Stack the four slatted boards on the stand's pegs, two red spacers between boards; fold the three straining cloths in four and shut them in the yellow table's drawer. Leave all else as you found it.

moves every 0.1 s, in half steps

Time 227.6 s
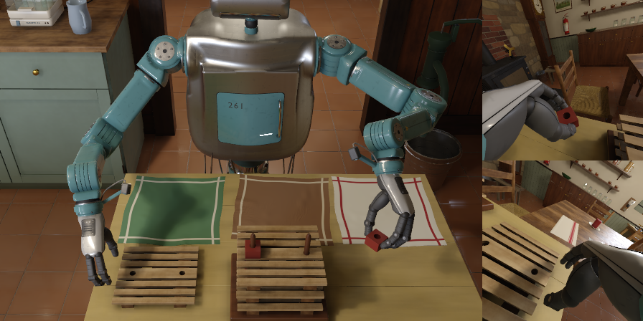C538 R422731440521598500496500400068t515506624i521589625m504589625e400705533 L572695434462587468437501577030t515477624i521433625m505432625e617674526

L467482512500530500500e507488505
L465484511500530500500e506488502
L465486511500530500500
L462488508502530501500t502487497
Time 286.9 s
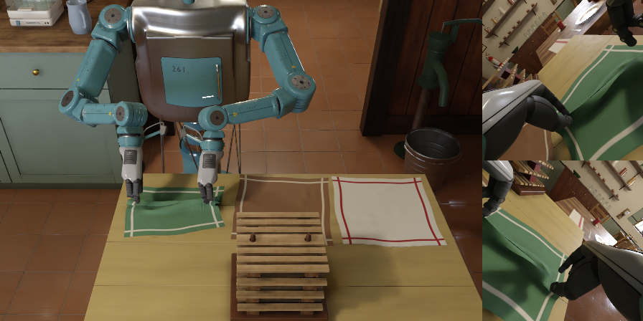C538 R428731503500600500500500400013t515527624i515567625m507543574e373703572 L475734503500600500501500600000t515461625i516444625m506457573e539686566

R501500483 Lt500504500i500496501m500500501
R501500481 Lt500505500i499496500
R500500478 Lt500511500i499491500m500500501
R501500477 L500494500t500511500i499491500
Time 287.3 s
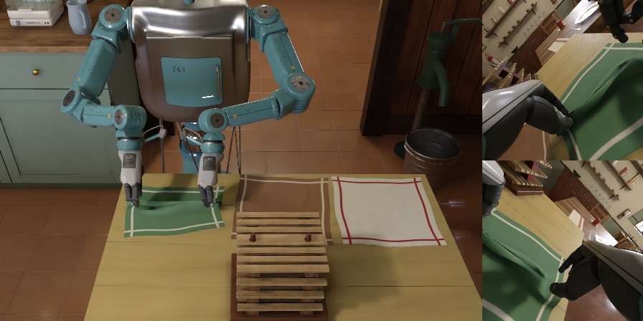C538 R428731499500600500500500400014t515526624i515567626m507543574e375702571 L475735503500600500501500600003t515466625i516440625m506457574e538687566

R500500474 L501482498
R500500474 L500474489
R500500474 L500470478
R500502474 L499478465
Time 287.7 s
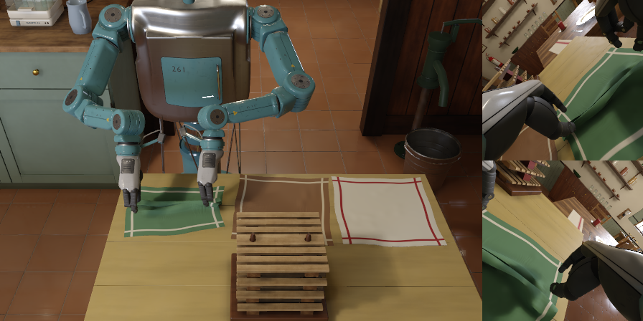C538 R428731493500600500500500400014t515526624i515567626m507543574e378700569 L475730500500600500501500600015t515474625i515433626m506457574e538684565

R500504474 L501492451
R500504478 L502508449
R501504483 L501516455
R500502489 L500514470497498501500
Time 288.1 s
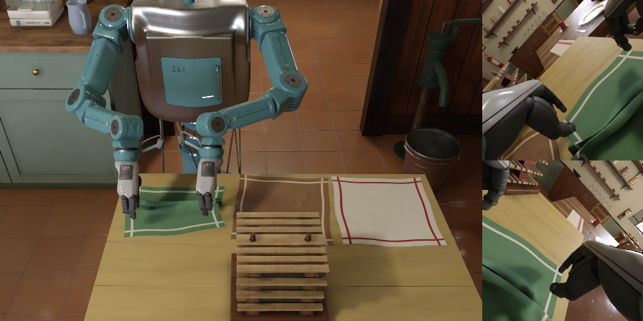C538 R428732488500600500500500400014t515526624i515567626m507543574e381698567 L476731490500600501501499600015t515474625i515433626m506457574e531683563

L500508485
hold
hold
hold
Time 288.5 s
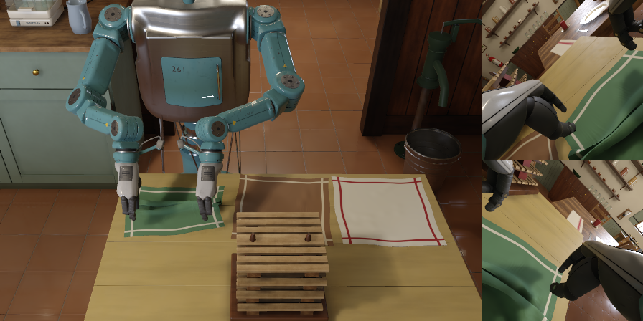C538 R428732488500600500500500400014t515526624i515567626m507543574e381698567 L476732488500600500500500600015t515474625i515433626m506457574e530683563

R502504494 L500504504
R505508489 L498508506
R506514485 L497514507
R507518483 L497518507
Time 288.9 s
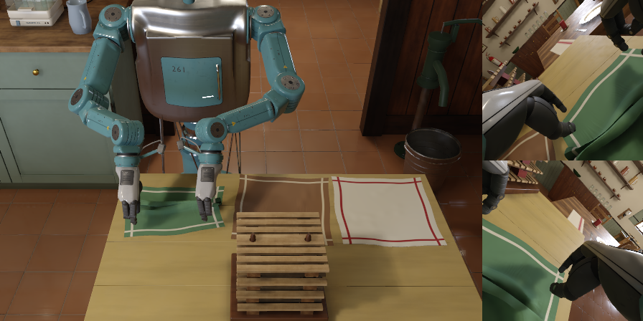C538 R429734486500600500500500400014t515526624i515567626m507543574e383698566 L475734489500600500500500600015t515474625i515433626m506457574e530685563

R505520489 L498520506e502504501
R502520494 L499520502
R501518498 L500518500
R500512500 L500514500
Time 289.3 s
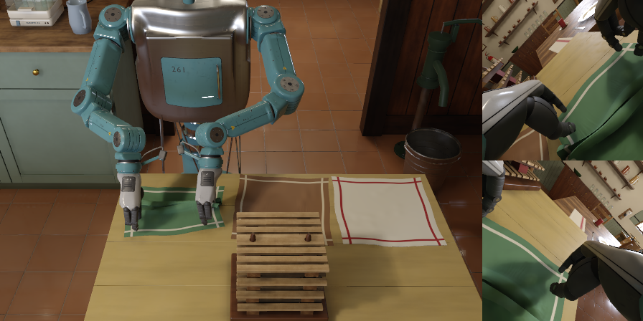C538 R429738484500600500500500400014t515526624i515567626m507543574e385699566 L475738490500600500500500600015t515474625i515433626m506457574e530686563

L500506500
hold
R500502500
hold
hold
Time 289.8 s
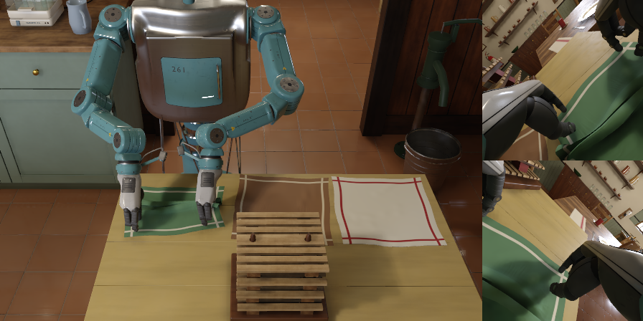C538 R429739484500600500500500400014t515526624i515567626m507543574e385699566 L475739490500600500500500600015t515474625i515433626m506457574e530686564

hold
L500502500
R500502500
R500504500 L500504500
R500504500
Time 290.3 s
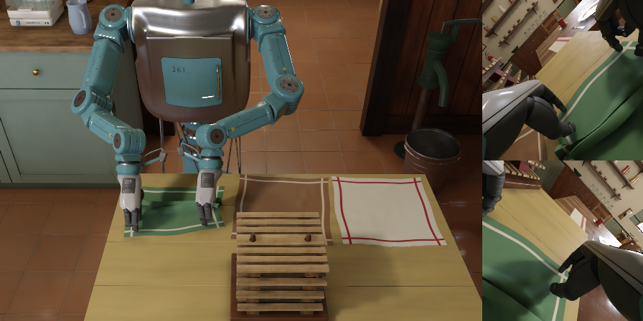C538 R429739484500600500500500400014t515526624i515567626m507543574e385699566 L475739490500600500500500600015t515474625i515433626m506457574e530687564

R500504500 L500504500
R500504500 L500504500
R501504498 L501504498
R500504494 L500504494
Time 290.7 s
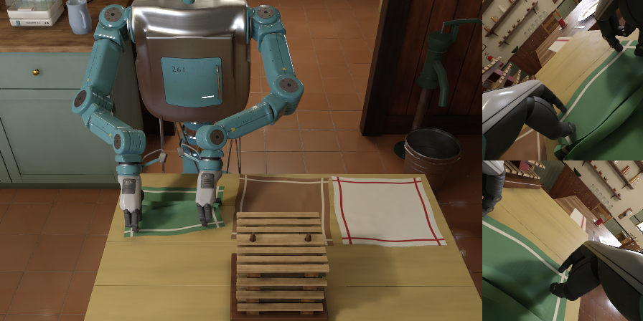C538 R429740484500600500500500400014t515526624i515567625m507543574e385699567 L475740490500600500500500600015t515474625i515433626m506457574e530687564

R500504489 L499504487
R500504485 L499504480
R497504481i499502500 L498504478i500498500
R496506479 L500504474
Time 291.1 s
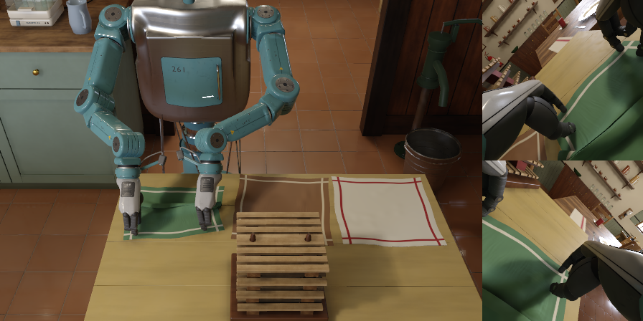C538 R429740481500600500500500400014t515526624i515567625m507543574e387698565 L475740486500600500500500600015t515475625i515433625m506457574e527686563

R498504478 L499504471
R498504478 L500504470t500499499i499498500
R497504475i500502500 L498504469
R499504476 L500502470i499497500
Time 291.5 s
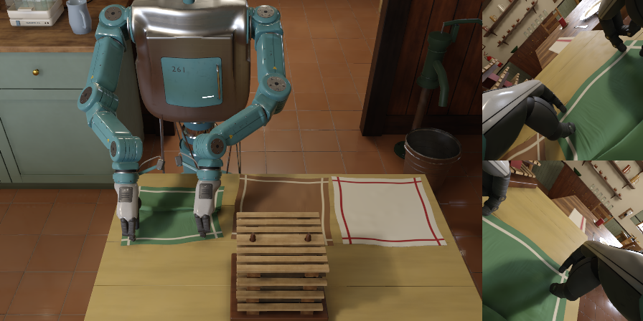C538 R429740476500600500500500400015t515526624i515568625m507543574e391695563 L474740479500600500500500600014t515474624i515433625m506457574e520685562

R498504478 L499502471
R498504478 L499504471
R497504477 L499502471t500500501
R497504475i500501501 L500502470
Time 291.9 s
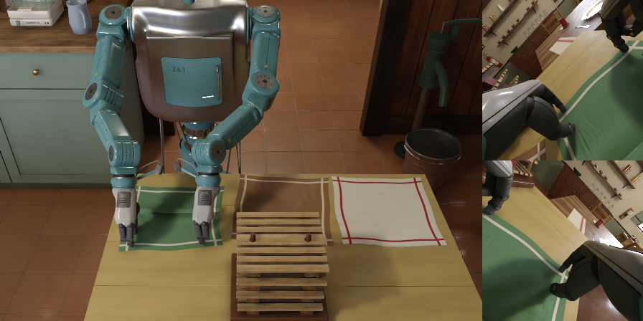C538 R429740471500600500500500400015t515526624i515568625m507543574e397690561 L474740473500600500500500600015t515474624i515432625m507457574e512683561

R499504476t500503500i500499500 L498502469t500497500i500502500
R499504476t501507499i501494499m500500497 L499504482t501491498i502509499m500500497
R499504482t501508499i501494499 Lt501489497i502511498
Rt500505499i500497499m500500497 Lt500494499i501506499m500500497
